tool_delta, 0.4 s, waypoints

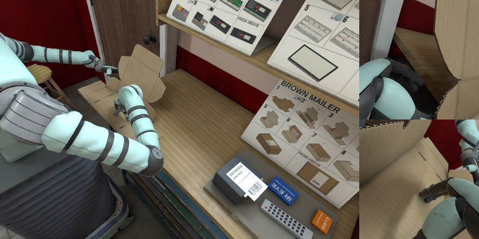R -221 673 664, 3 100 6, -67 -2 75, 81, tips 13 -9 102, 18 89 104, 3 89 105. L -287 655 889, 46 40 -79, -84 -9 -53, 50, tips 12 -8 104, 18 -70 106, 3 -71 106. Base. Camera 1536, 5 72 69, 100 -7 0

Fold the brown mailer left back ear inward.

R501498507501500500491t501503500i500500500m501492502 L519523528489505477501t501501500i500499500m500500500 B500500500
